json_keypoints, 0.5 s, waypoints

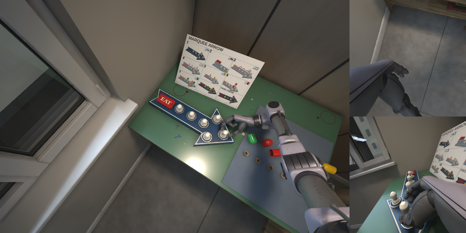R 376 -342 897, -33 75 -57, 89 45 7, 35, tips 15 22 124, 23 72 126, 5 71 125, -11 40 65, -27 39 57. L -167 256 660, -79 -9 -61, -61 -3 79, 96, tips 15 12 123, 26 -105 124, 5 -106 125, -16 -106 122, -40 -102 103. Base. Camera 214 -15 1733, 35 -10 -93, -27 -96 0
{"right": {"points": [415.6, -431.9, 966.1, 351.1, -354.4, 895.3, 400.3, -329.5, 899.4], "thumb": [14.6, 21.7, 124.1], "index": [22.8, 72.5, 125.6], "middle": [5.0, 71.5, 125.4], "ring": [-11.3, 40.0, 64.5], "little": [-27.3, 38.8, 57.0]}, "left": {"points": [-72.3, 267.5, 732.6, -202.2, 254.2, 705.8, -131.7, 258.2, 613.7], "thumb": [15.0, 12.1, 123.1], "index": [25.9, -105.5, 124.4], "middle": [5.0, -106.2, 125.3], "ring": [-16.1, -106.4, 121.7], "little": [-39.7, -102.0, 103.2]}, "base": [0.0, 0.0, 0.000]}

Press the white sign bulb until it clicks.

{"right": {"points": [403.2, -406.1, 993.4, 349.0, -353.1, 896.4, 398.1, -327.3, 898.9], "thumb": [14.7, 21.5, 124.1], "index": [23.1, 72.6, 125.6], "middle": [5.0, 71.9, 125.3], "ring": [-11.3, 40.0, 66.1], "little": [-27.5, 38.1, 59.2]}, "left": {"points": [-72.9, 267.1, 732.6, -202.8, 254.3, 705.9, -132.5, 258.1, 613.8], "thumb": [15.0, 12.0, 123.1], "index": [25.9, -105.4, 124.4]}, "base": [0.4, 0.4, 0.000]}
